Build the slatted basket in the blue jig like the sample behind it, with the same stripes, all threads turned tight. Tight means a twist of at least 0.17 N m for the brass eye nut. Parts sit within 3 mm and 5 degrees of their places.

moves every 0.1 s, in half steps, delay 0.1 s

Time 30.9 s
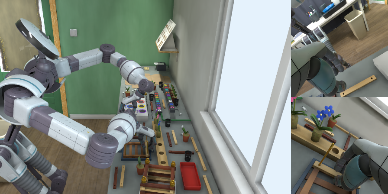C525 R508734568502600502600498499010t521541653i533571655m509572655e459658455 L477710629500600500600500507026t522465653i534419655m509419654e432622701

L506546505
L509590509500498500500e510540493
L507614508e518548486
L503604502e515544486
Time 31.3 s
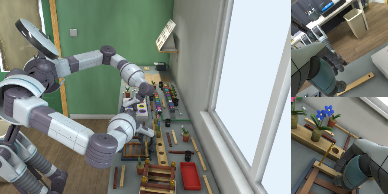C525 R508734568502600502600498499010t521541653i533571655m509572654e459658455 L478719630500600500600500507026t522465653i534419655m509419654e434627700

L498574499e509536491
L500534500e502516497
L498514499e501506498
hold
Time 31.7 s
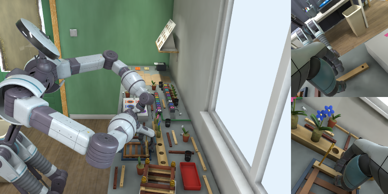C525 R508734568502600502600498499010t521541653i533571655m509572654e459658455 L479735631500600500600500508026t522465653i534419655m509419654e436634697

hold
hold
L500502500
L500506500
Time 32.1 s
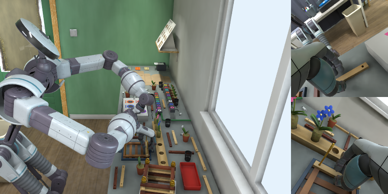C525 R508734568502600502600498499010t521541653i533571655m509572654e459658455 L478736630500600500600500508026t522465653i534419655m509419654e436634697

L500508500
L500510500
L500510500
L500510500
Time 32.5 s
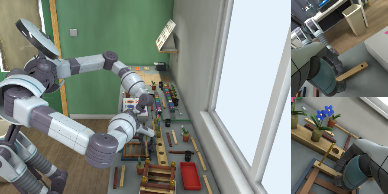C525 R508734568502600502600498499010t521541653i533571655m509572654e459658455 L478737630500600500600500508026t522465653i534419655m509419654e436635697

L502508501
L502508501
R500500500 L500500500
hold
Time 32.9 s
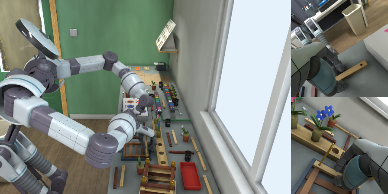C525 R508734568502600502600498499010t521541653i533571655m509572654e459658455 L478738630500600500600500508025t522465653i534419655m509419654e437636697

hold
hold
hold
Rt503524492i498485495
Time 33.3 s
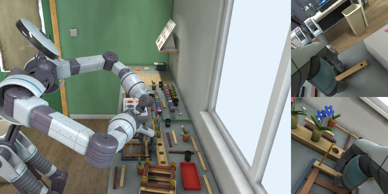C525 R508734568502600502600498499010t521541653i533571655m509572654e459658455 L478738630500600500600500508025t522465653i534419655m509419654e436636697

Rt502519494i499489496m500492496 Lt500499500i500502500m500501500
Rt501506499i499496499m500497499 Lt500496500i500505500m500504500
R500498500t500499500i499500500m499500500 L501502498i500505500
Ri499501500m499501500 Lt500496500i500505500m500505500
